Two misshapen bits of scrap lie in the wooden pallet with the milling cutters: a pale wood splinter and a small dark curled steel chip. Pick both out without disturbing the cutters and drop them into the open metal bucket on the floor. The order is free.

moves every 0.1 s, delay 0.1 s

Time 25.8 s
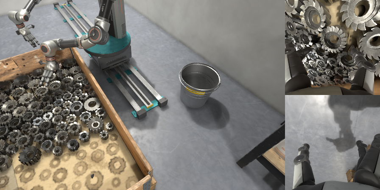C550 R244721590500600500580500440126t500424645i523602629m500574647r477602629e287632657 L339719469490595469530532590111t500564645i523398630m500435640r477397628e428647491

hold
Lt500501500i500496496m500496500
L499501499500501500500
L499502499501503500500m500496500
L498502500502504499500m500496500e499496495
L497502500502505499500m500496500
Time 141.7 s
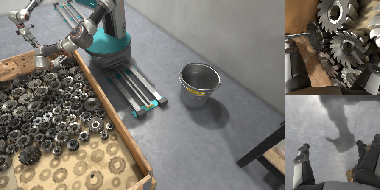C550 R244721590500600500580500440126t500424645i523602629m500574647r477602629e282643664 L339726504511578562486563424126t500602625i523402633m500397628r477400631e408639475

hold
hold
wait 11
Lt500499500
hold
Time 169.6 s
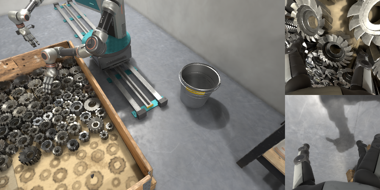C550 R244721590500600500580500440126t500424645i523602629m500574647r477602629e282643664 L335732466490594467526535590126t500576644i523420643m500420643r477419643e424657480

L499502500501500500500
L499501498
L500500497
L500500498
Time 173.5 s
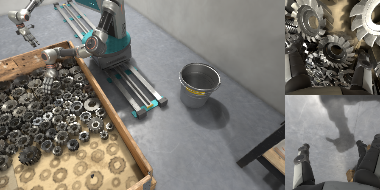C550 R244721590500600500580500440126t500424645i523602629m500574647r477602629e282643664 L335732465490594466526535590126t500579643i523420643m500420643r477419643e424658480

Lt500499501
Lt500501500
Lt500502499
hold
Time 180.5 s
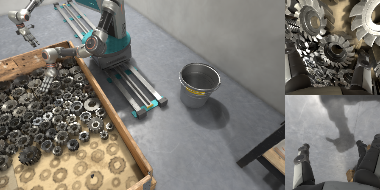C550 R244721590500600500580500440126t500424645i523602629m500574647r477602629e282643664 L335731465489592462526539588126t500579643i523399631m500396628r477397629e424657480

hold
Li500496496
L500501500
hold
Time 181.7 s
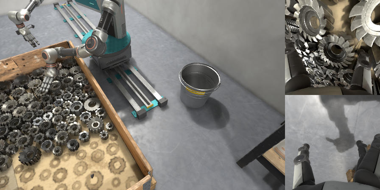C550 R244721590500600500580500440126t500424645i523602629m500574647r477602629e282643664 L335731465489592463526538589126t500579643i523397629m500396628r477397629e423657480

L500502502
L500502502501500500500
L501502501
hold
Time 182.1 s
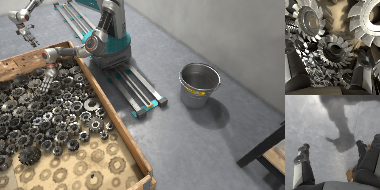C550 R244721590500600500580500440126t500424645i523602629m500574647r477602629e282643664 L335732466489593464526537589126t500579643i523397629m500396628r477397629e423657480

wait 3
L500501499
hold
L500501499
L500501499
hold
L500501499
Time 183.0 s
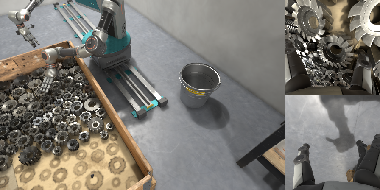C550 R244721590500600500580500440126t500424645i523602629m500574647r477602629e282643664 L335732465490593465526537589126t500580643i523397629m500396628r477397629e423657480

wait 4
L500501499
L500502498500500500500
hold
L500502498500500500500
hold
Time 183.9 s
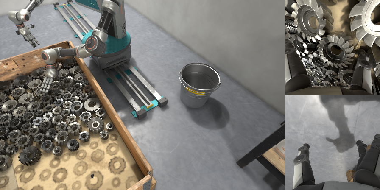C550 R244721590500600500580500440126t500424645i523602629m500574647r477602629e282643664 L335732465490594466526535590126t500580642i523397629m500396628r477397629e423657480

L500501498
hold
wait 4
L500500499
L500500499498500500500
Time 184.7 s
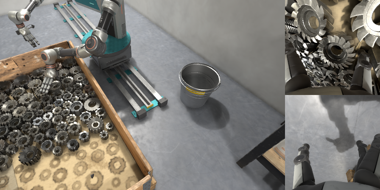C550 R244721590500600500580500440126t500424645i523602629m500574647r477602629e282643664 L335732465490594466526535590126t500581642i523397629m500396628r477397629e423657480

L500499499497500501500
L500499499497500501500
L500499499497500501500
L500500499497500500500
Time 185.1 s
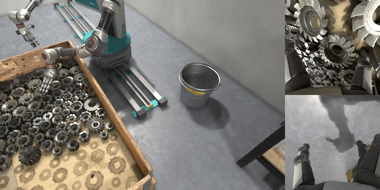C550 R244721590500600500580500440126t500424645i523602629m500574647r477602629e282643664 L335731464489592463525538589126t500581642i523397629m500396628r477397629e424657480

hold
hold
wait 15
L501497501498500501500
L502494503497498501500
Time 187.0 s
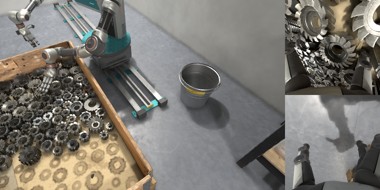C550 R244721590500600500580500440126t500424645i523602629m500574647r477602629e282643664 L335731464489592462525539588126t500581642i523396628m500396628r477397629e423657480

L504494503496493501500
L505494502495488500500
L506495502495485500500
L507496501495484499500e492503507
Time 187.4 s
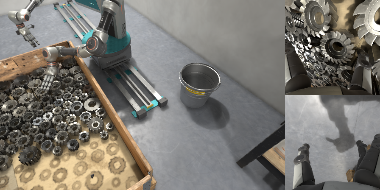C550 R244721590500600500580500440126t500424645i523602629m500574647r477602629e282643664 L337728465494589455513545588126t500579643i523396628m500396628r477397629e423659482

L508498501495483499500e490503508
L507498502495483499500
L507497503496483498500
L506497504496483498500
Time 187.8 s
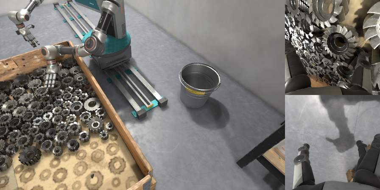C550 R244721590500600500580500440126t500424645i523602629m500574647r477602629e282643664 L340727465505586449494551586126t500579643i523396628m500396628r477397629e420661485

L506498504495483498500
L506498504496484497500
L506498505497484497500
L506498505497483497500
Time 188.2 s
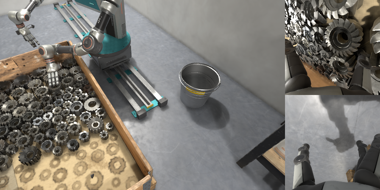C550 R244721590500600500580500440126t500424645i523602629m500574647r477602629e282643664 L344726467523582448472557577126t500579643i523396628m500396628r477397629e413663493

L505498506497483497500e483498512
L504498506497484497500
L504498506497484497500
L503499506498486498500
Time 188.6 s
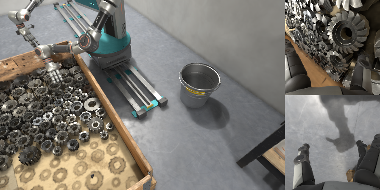C550 R244721590500600500580500440126t500424645i523602629m500574647r477602629e282643664 L346725470538579452458561567126t500579643i523396628m500396628r477397629e407662497

L502499504499490498500
L501499502499493499500
L501500501
hold
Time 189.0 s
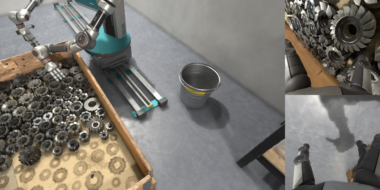C550 R244721590500600500580500440126t500424645i523602629m500574647r477602629e282643664 L347724472548577457448564557126t500579643i523396628m500396628r477397629e403661501

L500500500500500499500
hold
L500500500500500500500
hold
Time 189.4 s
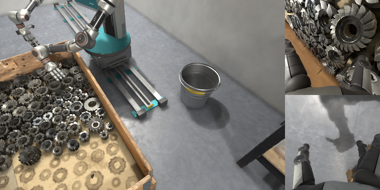C550 R244721590500600500580500440126t500424645i523602629m500574647r477602629e282643664 L347724472548576457449564557126t500579643i523396628m500396628r477397629e402661501

hold
L500502500502500502500
L501504500503500504500
L502505499504500504500
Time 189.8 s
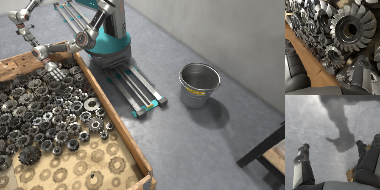C550 R244721590500600500580500440126t500424645i523602629m500574647r477602629e282643664 L347725472546578459447562558126t500579643i523396628m500396628r477397629e404662500

L501505499504500503500
L501504499502499502500
L500502500501500501500
hold
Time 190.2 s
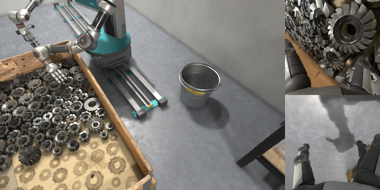C550 R244721590500600500580500440126t500424645i523602629m500574647r477602629e282643664 L348727471543582462444557560126t500579643i523396628m500396628r477397629e406663499

L500500500500500500500
hold
hold
L500501501
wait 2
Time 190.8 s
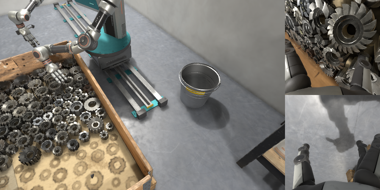C550 R244721590500600500580500440126t500424645i523602629m500574647r477602629e282643664 L348727472543582462444557560126t500579643i523396628m500396628r477397629e406663500

hold
hold
L500501500
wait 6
L500501499
L500501498
hold
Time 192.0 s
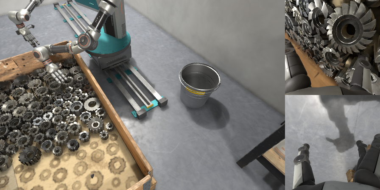C550 R244721590500600500580500440126t500424645i523602629m500574647r477602629e282643664 L348728471543582463444557561126t500579643i523396628m500396628r477397629e406663500

L500500498
hold
hold
hold
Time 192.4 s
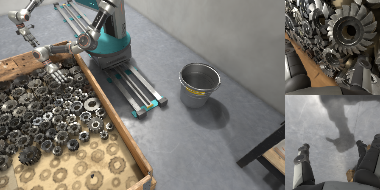C550 R244721590500600500580500440126t500424645i523602629m500574647r477602629e282643664 L348728471543582463444557561126t500579643i523396628m500396628r477397629e406663499

hold
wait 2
L500501499
hold
hold
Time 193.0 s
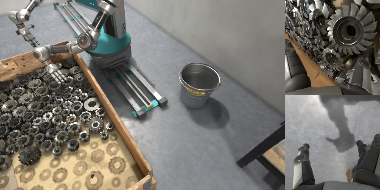C550 R244721590500600500580500440126t500424645i523602629m500574647r477602629e282643664 L348728471543582463445557561126t500579643i523396628m500396628r477397629e406663499

hold
hold
hold
hold
L500499499
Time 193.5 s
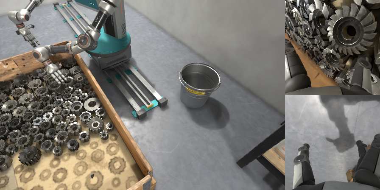C550 R244721590500600500580500440126t500424645i523602629m500574647r477602629e282643664 L348728471543582463444557561126t500579643i523396628m500396628r477397629e406663499

L500498499
L500498499t500499501
L500497499
hold
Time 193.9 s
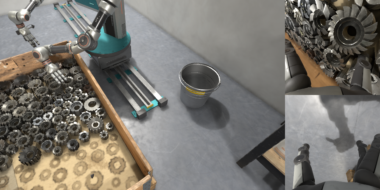C550 R244721590500600500580500440126t500424645i523602629m500574647r477602629e282643664 L348727470543582463445557561126t500579643i523396628m500396628r477397629e406662499

hold
hold
L499499499
L499497498
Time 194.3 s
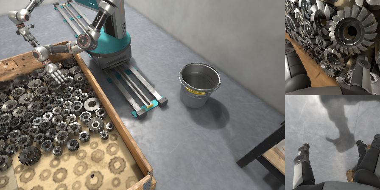C550 R244721590500600500580500440126t500424645i523602629m500574647r477602629e282643664 L348726470543582462445557561126t500579643i523396628m500396628r477397629e406662499

hold
hold
hold
L500499499
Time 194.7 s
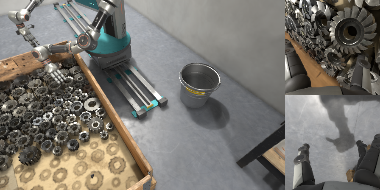C550 R244721590500600500580500440126t500424645i523602629m500574647r477602629e282643664 L347726470543582463445557561126t500579643i523396628m500396628r477397629e406662499

L500498499
hold
hold
hold
